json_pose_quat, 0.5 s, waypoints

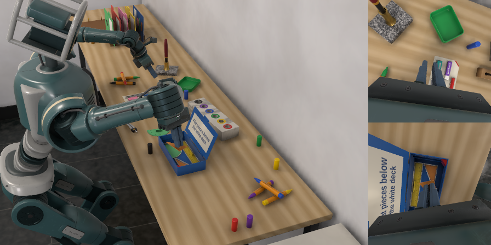R 402 -169 79, 10 -23 -97, -92 -39 -1, 4. L 483 382 77, 46 2 -89, 4 -100 0, 14. Base. Camera -49 -1422 1020, 30 79 -54, 94 -35 0
{"right": {"position": [0.402, -0.169, 0.079], "rotation": [0.066, 0.827, -0.548, 0.106], "gripper": 0.004}, "left": {"position": [0.483, 0.382, 0.077], "rotation": [0.005, -0.972, -0.017, -0.236], "gripper": 0.014}, "base": [0.000, 0.000, 0.000]}

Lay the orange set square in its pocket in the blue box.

{"right": {"position": [0.403, -0.207, 0.071], "rotation": [0.088, 0.706, -0.697, 0.089], "gripper": 0.000}}
